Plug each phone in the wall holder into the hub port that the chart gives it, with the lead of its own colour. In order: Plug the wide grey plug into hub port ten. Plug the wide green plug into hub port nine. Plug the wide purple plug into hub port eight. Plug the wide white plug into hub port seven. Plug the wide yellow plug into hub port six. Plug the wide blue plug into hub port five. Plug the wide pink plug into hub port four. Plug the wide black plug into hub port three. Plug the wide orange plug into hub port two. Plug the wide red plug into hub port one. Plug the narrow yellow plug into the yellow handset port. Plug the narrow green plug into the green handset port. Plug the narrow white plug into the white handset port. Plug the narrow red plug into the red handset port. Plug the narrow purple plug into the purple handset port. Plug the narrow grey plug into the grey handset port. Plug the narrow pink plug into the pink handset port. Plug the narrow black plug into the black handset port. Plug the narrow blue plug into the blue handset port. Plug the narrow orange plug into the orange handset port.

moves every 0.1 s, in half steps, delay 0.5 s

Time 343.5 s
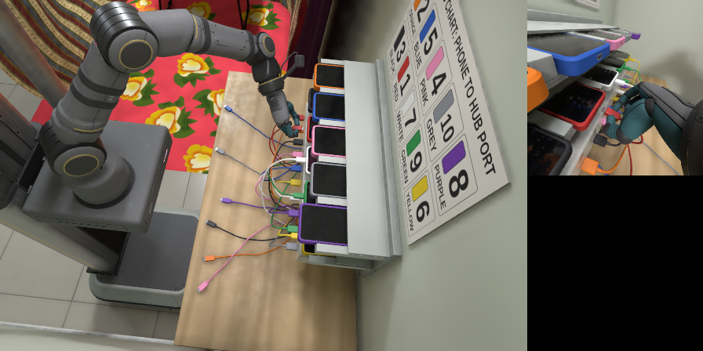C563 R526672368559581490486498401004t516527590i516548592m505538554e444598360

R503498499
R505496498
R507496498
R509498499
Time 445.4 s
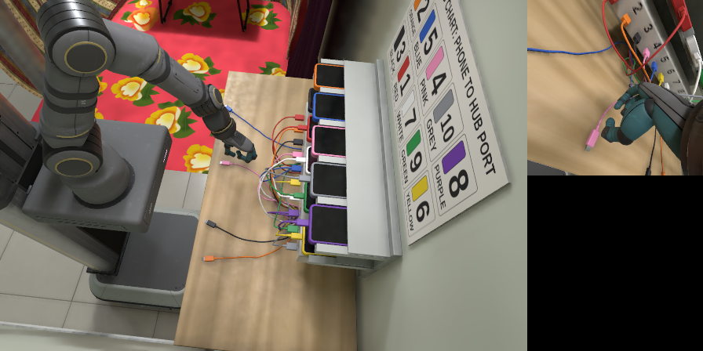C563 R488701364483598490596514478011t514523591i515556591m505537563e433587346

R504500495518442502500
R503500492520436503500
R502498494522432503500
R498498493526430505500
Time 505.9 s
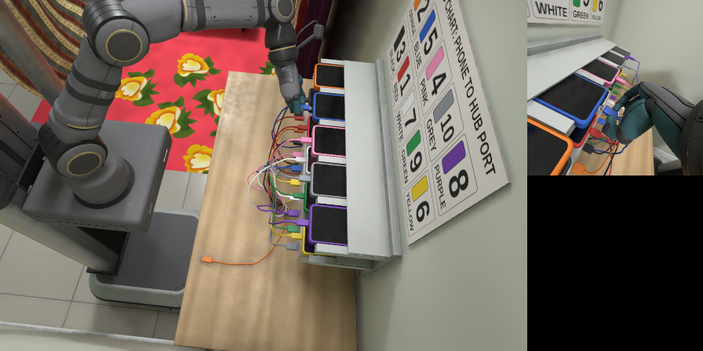C563 R526651368540591491485497401003t516527590i515548592m506537553e441596362

hold
hold
R501500498497492497500
R501500498496486494500
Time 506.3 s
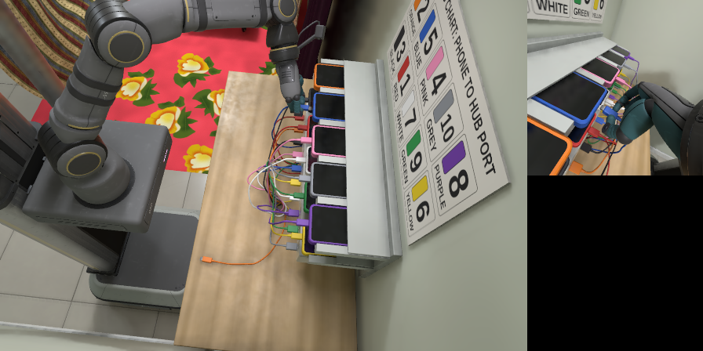C563 R526651368538592492485497401003t516527590i515548592m506537553e442597362

R501500498496486492500
hold
Rt499508496
hold
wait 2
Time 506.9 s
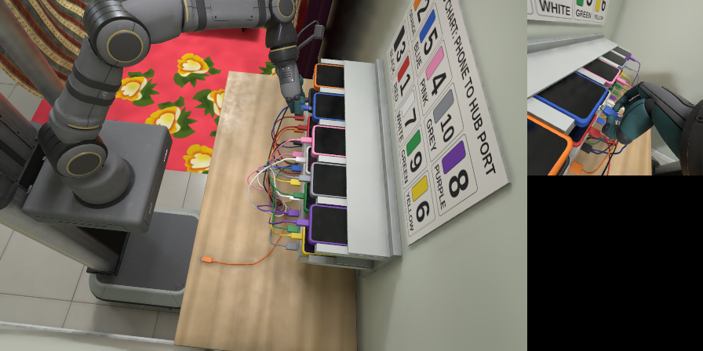C563 R526651369539592492488496401003t516527590i515548592m506537553e441596361

hold
R501498498
R503496499
R505496498
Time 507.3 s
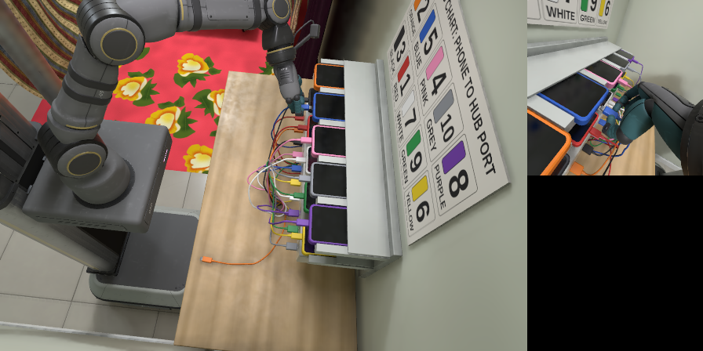C563 R526651369542591493492496400003t515527590i515548592m506537553e439595361

R507498498
R509496499
R509496499
R508494496
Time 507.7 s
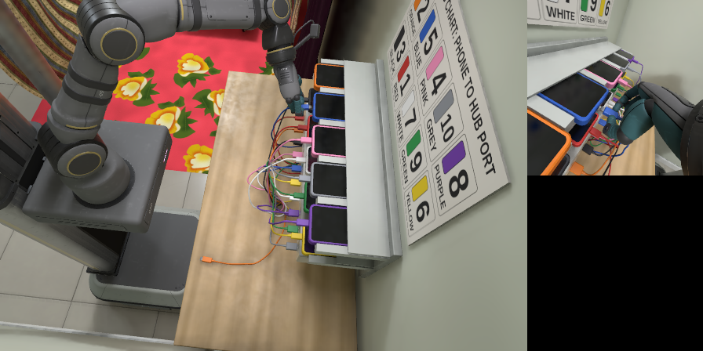C563 R526651369542591493492496400003t515527590i515549592m506537553e439595361

R508496494
R508496496
hold
R506498500
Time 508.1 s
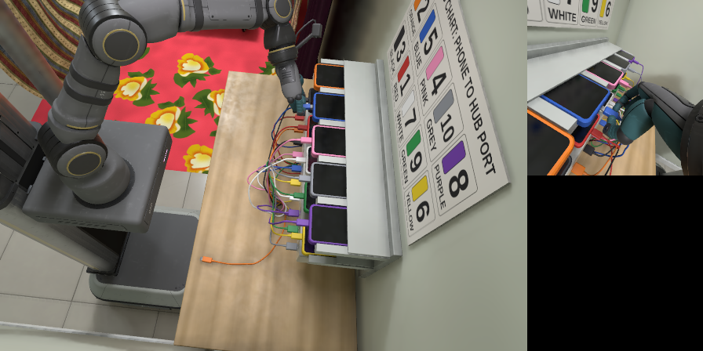C563 R527650369542591493491496400003t514527590i515549592m506537553e440595361

Rt503507497
hold
hold
R501500498
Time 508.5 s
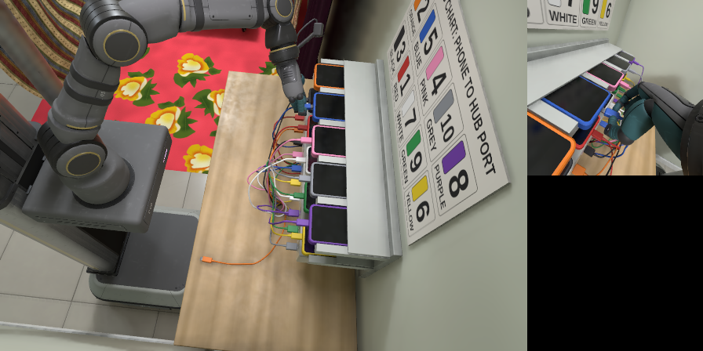C563 R528650368542591493492496400003t513528590i515549592m506537553e440596361

R494500498
R490500499
R487500500
hold
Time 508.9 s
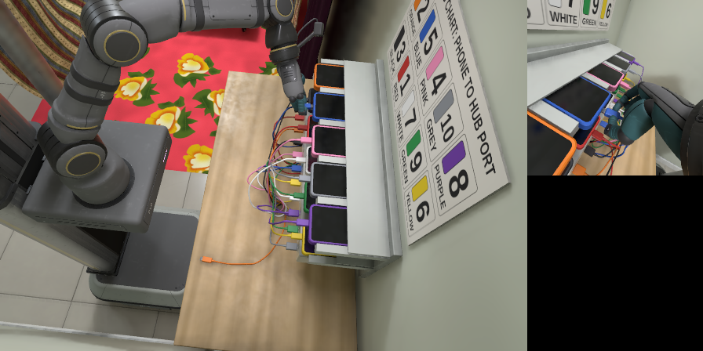C563 R528650369542591493492496400003t513528590i515549592m506537553e441596361

R494498498
hold
R499498497
hold
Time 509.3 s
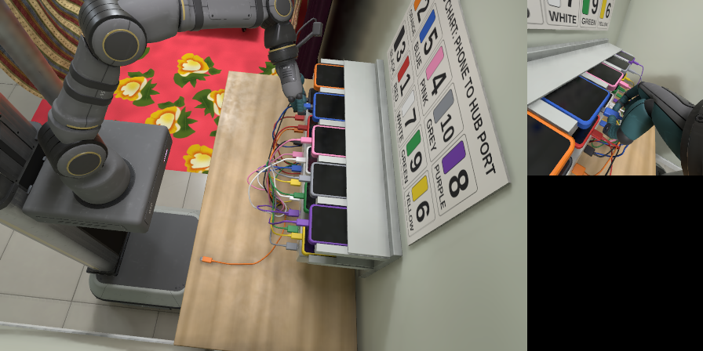C563 R527650369542591493492496400003t515527590i515549592m506537553e440595361

hold
R503500499
R507498498
R510498497
R510498497
R509498499
R509498499
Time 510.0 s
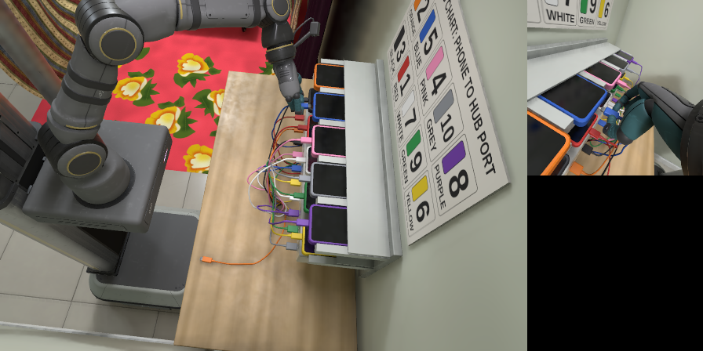C563 R526650369542591493492496400003t515527590i515549592m506537553e439595361

R509498499
R508498496
R508498496
R507500498
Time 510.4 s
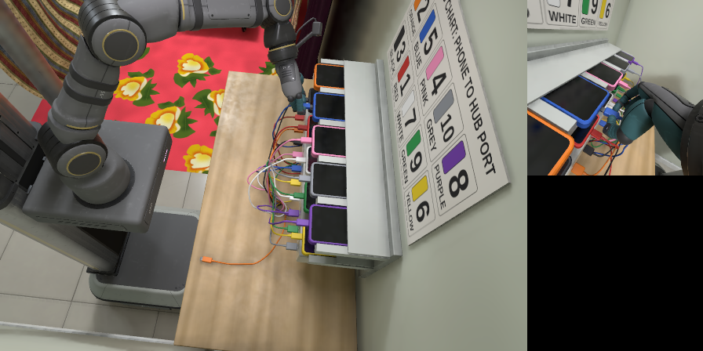C563 R527650369542591493492496400003t515527590i515549592m506537553e440595361

hold
R506500500
Rt503507498
hold
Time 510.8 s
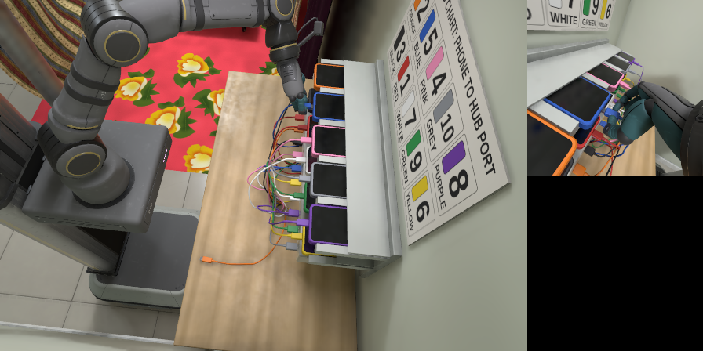C563 R528649369542591493491496400003t514528590i515549592m506537553e441596361

hold
hold
Rt503511495i502488493
R507500498t504516491i504484489
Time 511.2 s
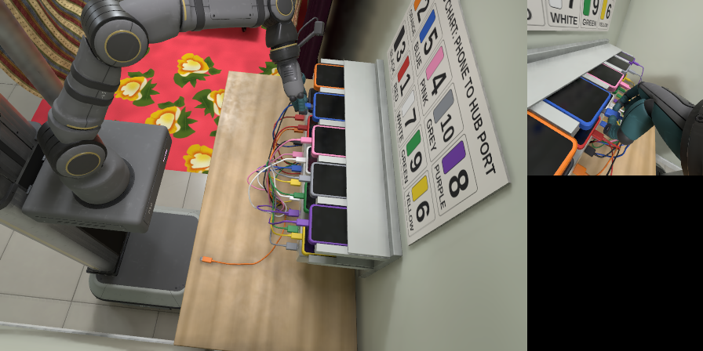C563 R528649369542591493491496400003t514528590i515549592m506537553e441596361

R511500499i503483489
R513500500t504516491i500482487
R513502498i503482488
R515502494t504517491
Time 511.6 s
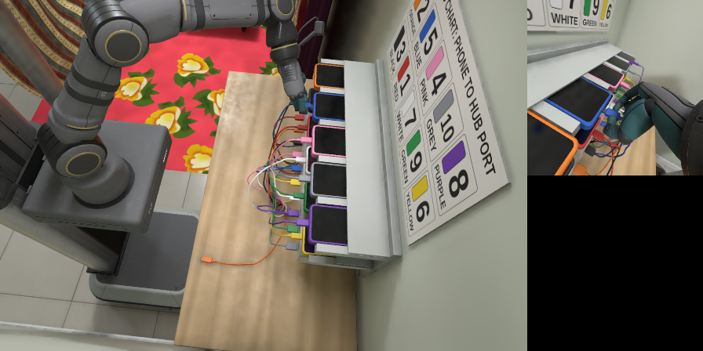C563 R528649369542591493491496400003t514528590i515549592m506537553e441596361

R516502495
R518502498
hold
hold
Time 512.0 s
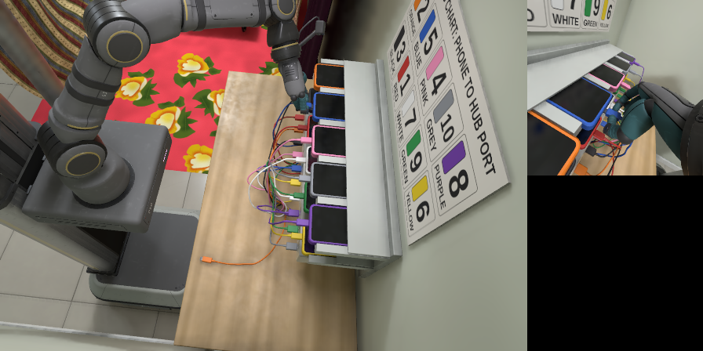C563 R529649369542591493491496400003t514528590i515549592m506537553e441596361

hold
R511502498t504518490
Rt504519489i504481487
R512502496
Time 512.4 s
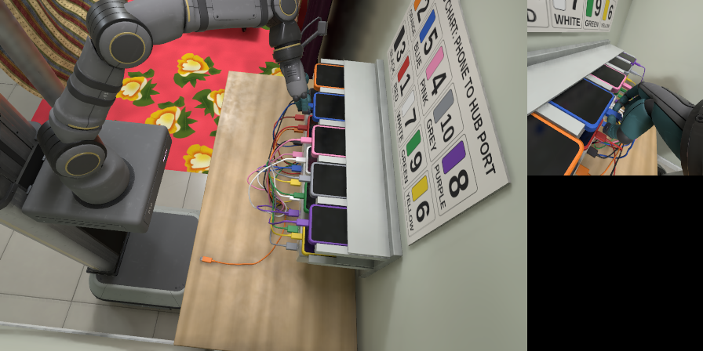C563 R530649369541591492491496400003t515528590i515549592m506537553e442597362

R511500493
hold
R512500496
hold
hold
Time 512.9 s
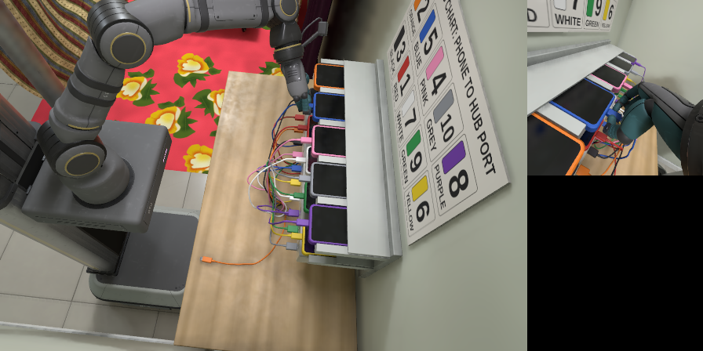C563 R530650369542591492491496400003t515528590i515549592m506537553e443598362

hold
R507498498t502510495i502489494
R503496499t501500500i500499500
Rt500499500i500501500
R503494499t500498500i500502500
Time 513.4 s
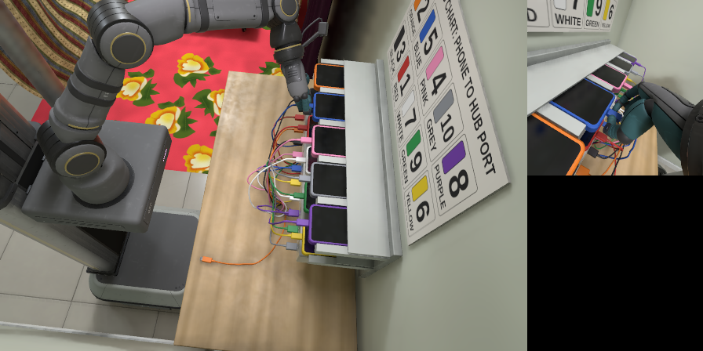C563 R530650369542591493491496400003t514528590i515549592m506537553e443598362

R501492498t500498500i500502500
R496486499t500497500i500503499
R490482499t500495500i499506499m500499504
R484476499500498500500t500497500m500499506
R476462490496494499500i499503500m500499507e467476491
R471448479492486497500m500500505
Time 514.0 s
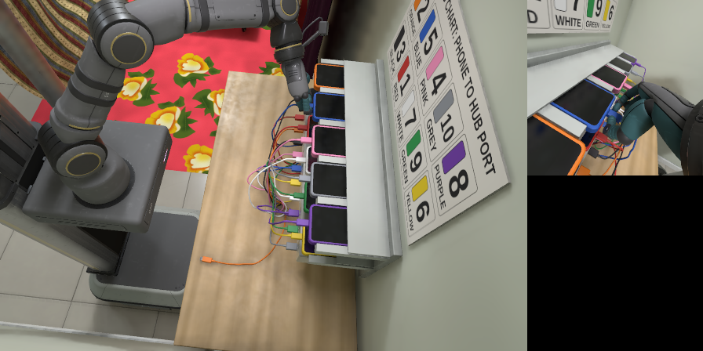C563 R530649369542591493491496400005t514526591i515550593m506537553e442597362

R486446468484468492500m500500504
R507454456475448485500
R524466449469436479500
R528476444469430474500
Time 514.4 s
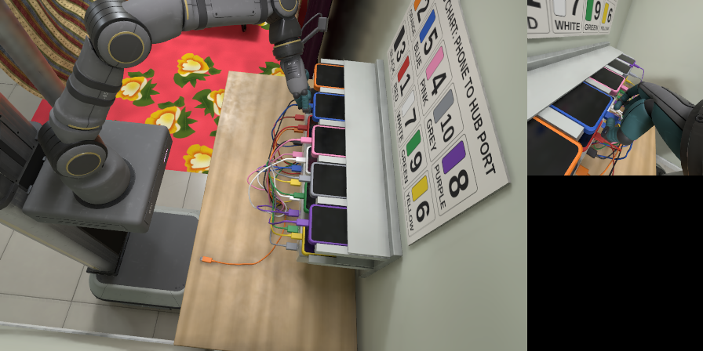C563 R529647369542591493492496400011t514522590i515555592m506537556e441596361

R521486446470428471500
R512494447474426470500
R502502452478430471500
R493506458484434473500
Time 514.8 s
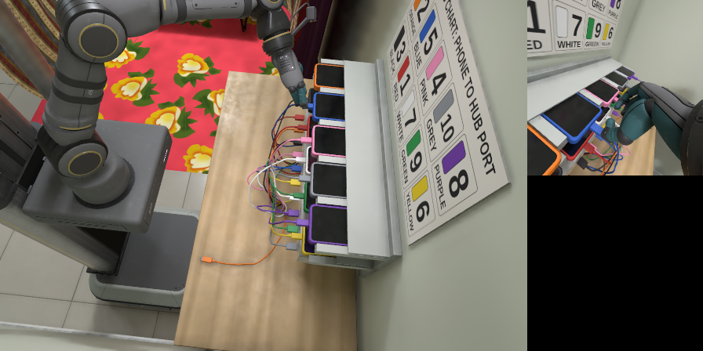C563 R527638365546588493507488401011t514522590i514556592m506536561e433590357

R487510464489444477500
R485510469492450480500
R483512475495456484500
R483510475497460484500
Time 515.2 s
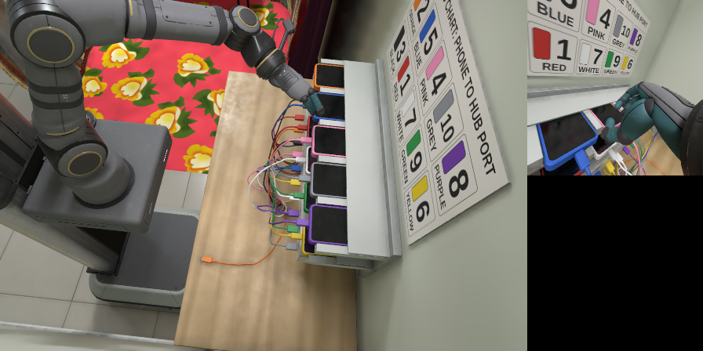C563 R531635356561579499541467415011t514522590i514556592m506536562e422583346

R484510478496464486500
R484510478498464487500
R484512480498464487500
R480512478500462487500
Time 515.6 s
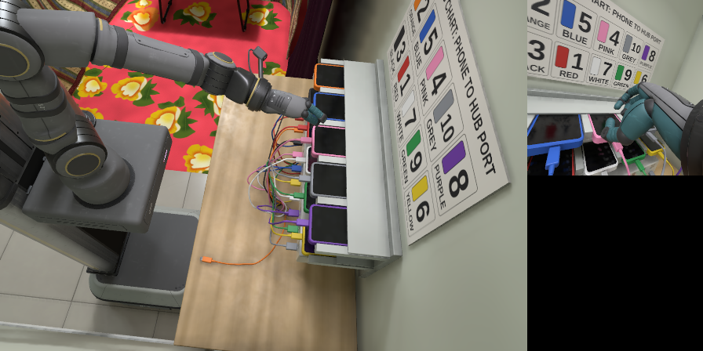C563 R530636350570570515561453436011t514522590i514556592m506536562e413581338

R476514477500458487500
R471518473502452488500
R464524469502442488500
R455530465504430489500
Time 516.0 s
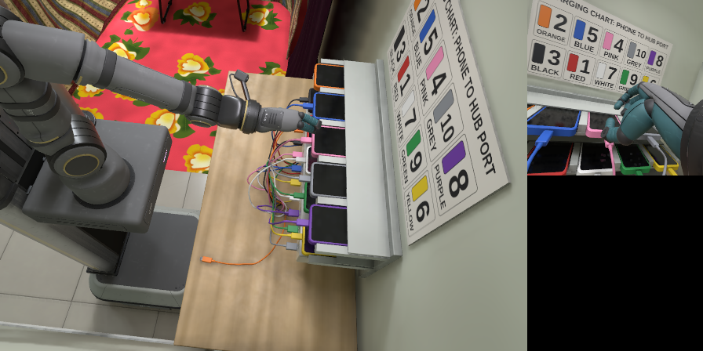C563 R527637347571565529569446451011t514522590i514556592m506536562e410581334

R443536461504422495500
R435542461502416501500e636536534
R430544459499414508500
R430546459494414513500
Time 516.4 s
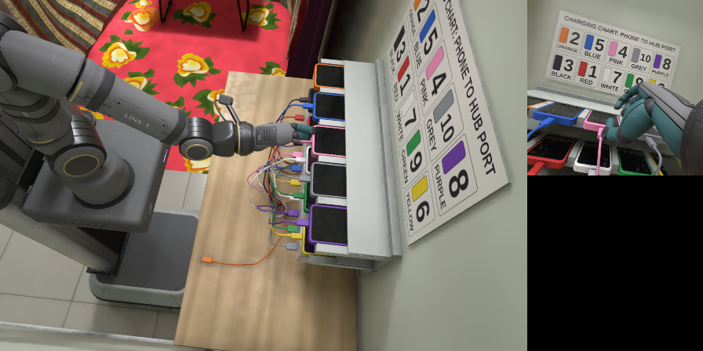C563 R523639343568559544573440468011t514522590i514556592m506536562e410581333

R428548456488416517500e603556472
R429550454479420518500e571546453
R430554451470424519500e545534444
R432558447463426517500e530526445
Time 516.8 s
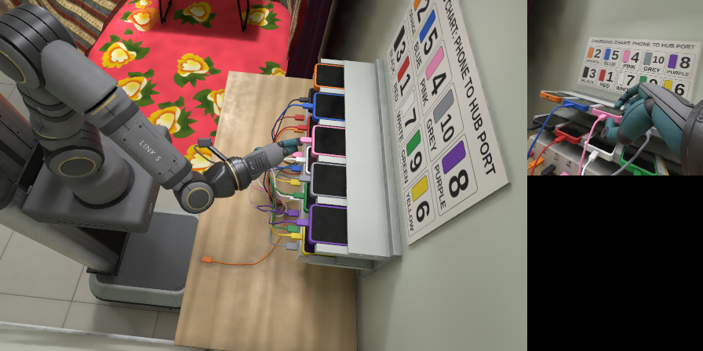C563 R514644338548556568577436498011t514522590i514556592m506536562e425584337

R436568440455430514500e521522450
R439576430450434510500e523524464
R446588418445440506500
R452598407446444503500
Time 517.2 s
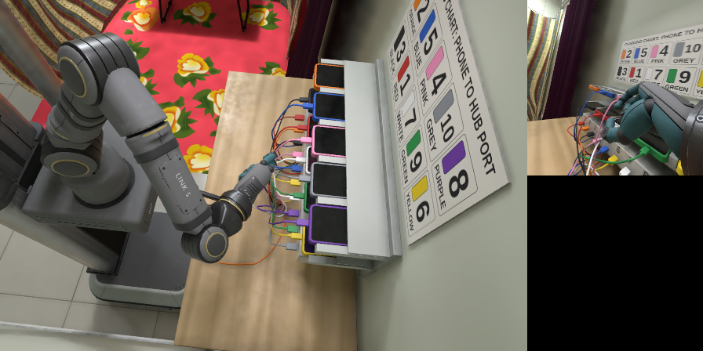C563 R501652332507562578574444538011t514522590i514556592m506536562e443592335

R461606398450452498500
R469612394457458496500
R476616397468470495500
R481616407
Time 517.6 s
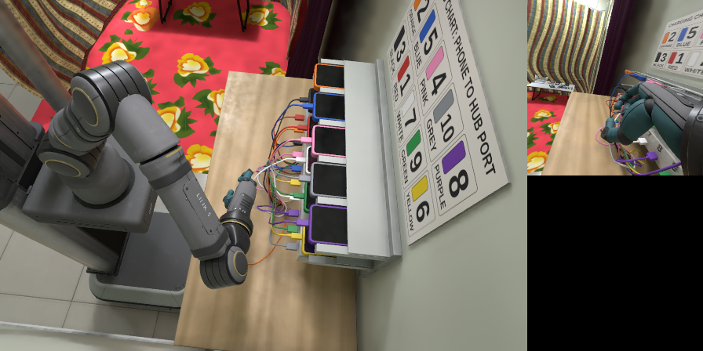C563 R488663322473577557556464575011t514522590i514556592m506536562e447596326

R487604432491492497500
R492588457
R496556480
hold
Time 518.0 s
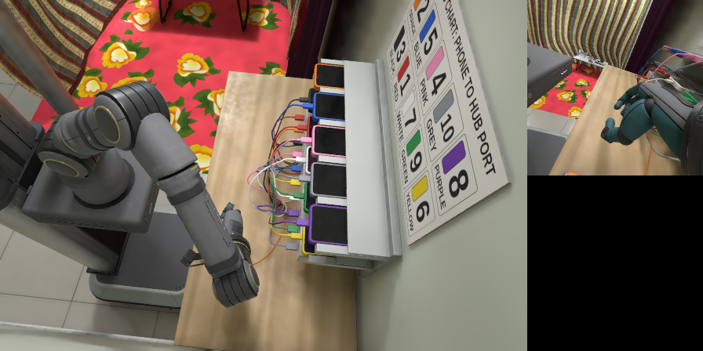C563 R480681306460588524532489594011t514522590i514556592m506536562e454603323

hold
hold
hold
hold
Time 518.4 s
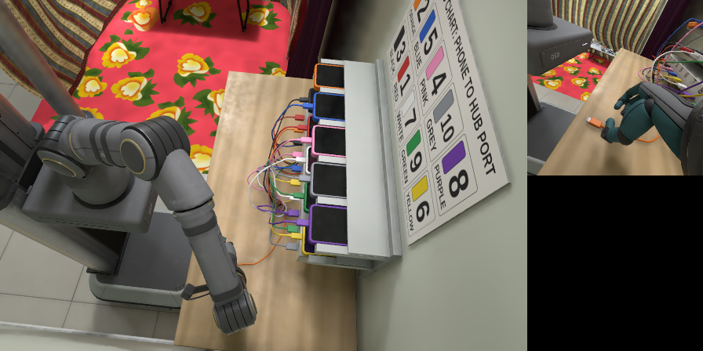C563 R476698293459590514525497597011t514522590i514556592m506536562e460614316

hold
R499500502
hold
hold
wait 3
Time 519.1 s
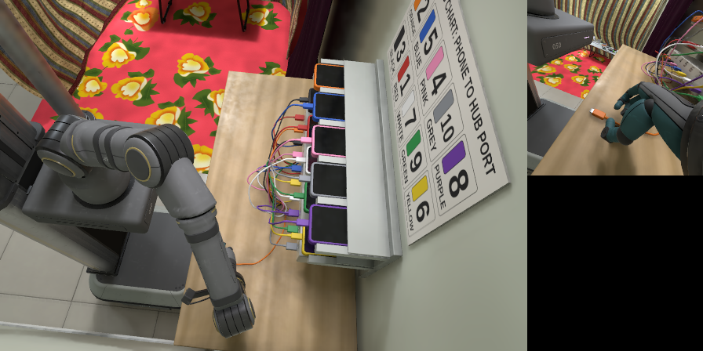C563 R476702292459591513524497597011t514522590i514556592m506536562e461616315

hold
R489506509500502500500
R478516516500504500500
R475528517500506500500
R481536512
R489534507
R495528502
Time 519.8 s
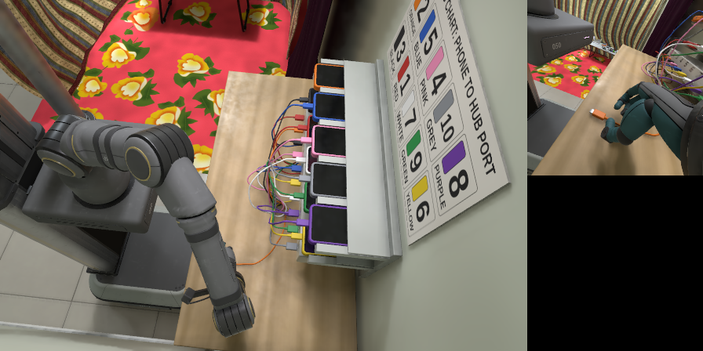C563 R476702292459591513524497597011t514522590i514556592m506536562e461616315

hold
R500508500
hold
hold
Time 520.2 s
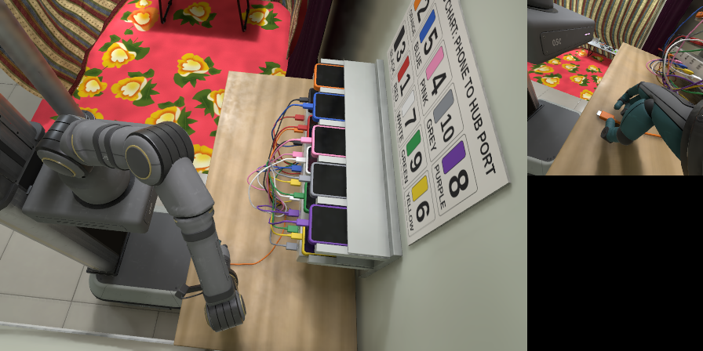C563 R473707294460590514527497596011t514522590i514556592m506536562e461616316

hold
Rt500505501i501495500
R500502500
R500500500i501495500
R500498500t499503500i500495500
R499494502t499502500i500495500
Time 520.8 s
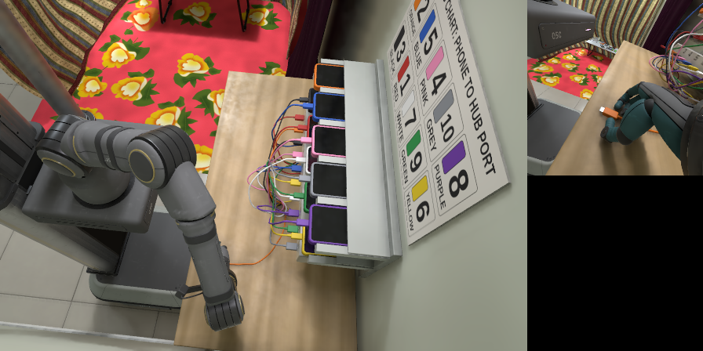C563 R472709295460591514527497596011t515522590i514556592m506536562e462618315

R499488502t499499500i500498500
R500482500t500500498i501497498
R500478500t501503497i501496496m500500498
R500476500t501502498i501498498m500500497
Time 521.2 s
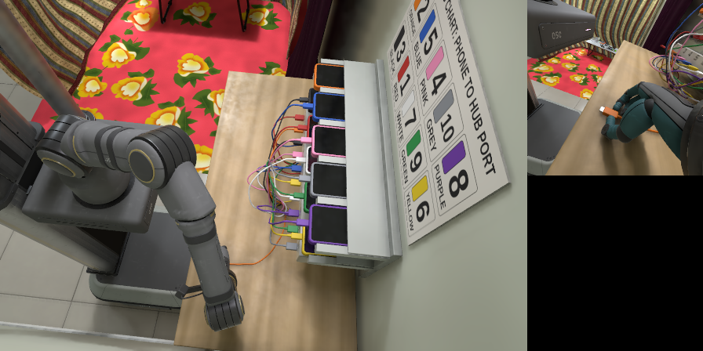C563 R472709294460591514527497596005t515526591i515551592m506536562e462618315

R502474501t500504499i500497499
R502476501m500500497
Rt500503499m500500497
Ri501496499
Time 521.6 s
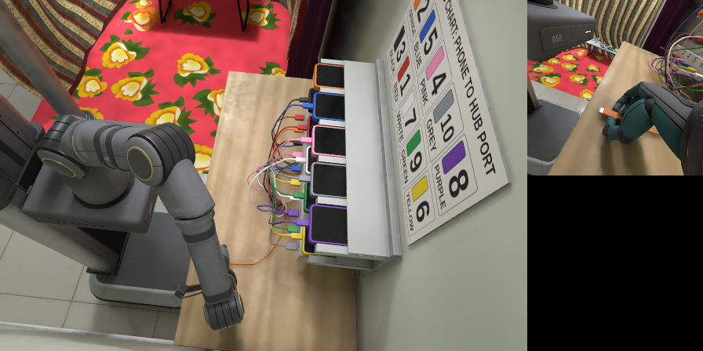C563 R472707295460591514527497596004t514526591i515549592m506536562e461617316

hold
Rt501503499m500501498
hold
hold
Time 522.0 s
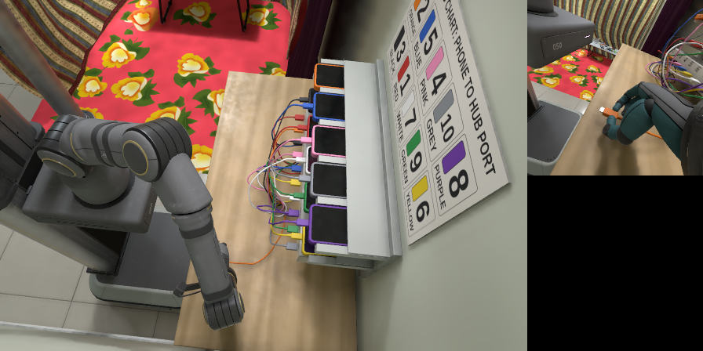C563 R472703295460591514527497596003t515527590i515549592m506536558e460614317

R499482508
R499464523500502500500
R508452551502508501500
R519452579504514501500
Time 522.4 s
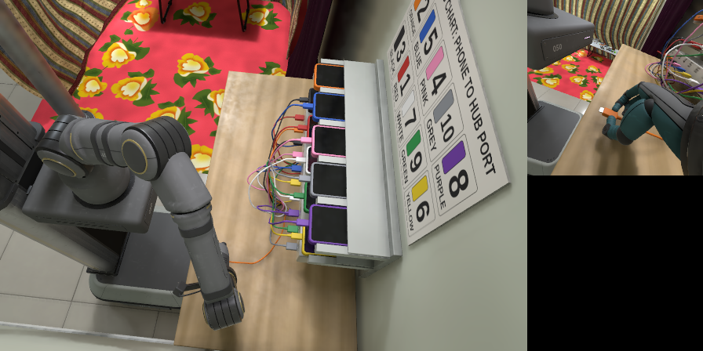C563 R472703295460591514527497596004t515526590i516548592m506537556e460614317

R531460602507520504500
R537470612507526504500
R537476619509530505500t500504499i500496498
R534478622509534503500t500505498i500495497m500500499
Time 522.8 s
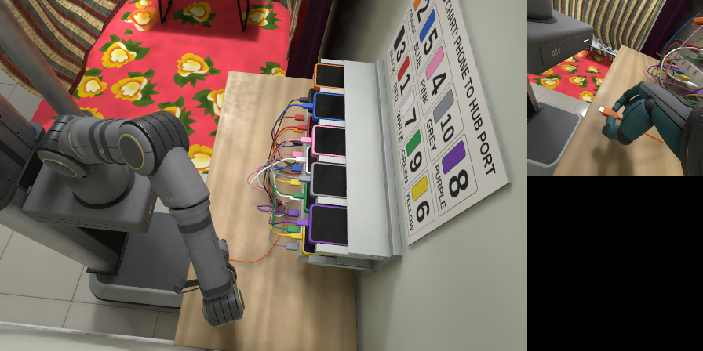C563 R472700297460591514528497596004t515526590i516548592m506537555e459612318

R532476623511536504500t501506498i501495497m500500498
R527476624511538504500t500507497i501494496
R525474623509542503500t501508497
R521474624509544503500i502493496
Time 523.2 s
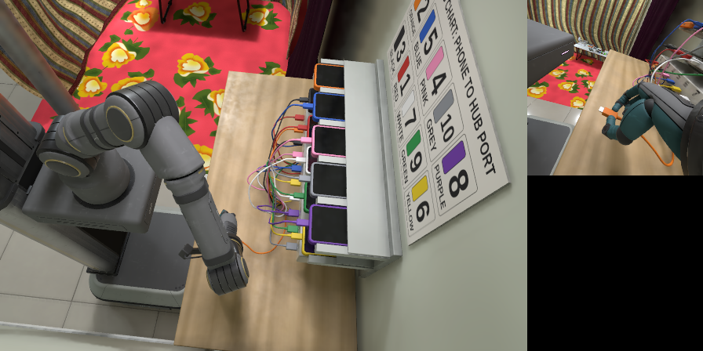C563 R478693313460589521539495592004t515526590i516548592m506537555e456604326

R519472623508546503500
R519472623507544504500i501493496
R519470623505544504500
R521470624502544505500
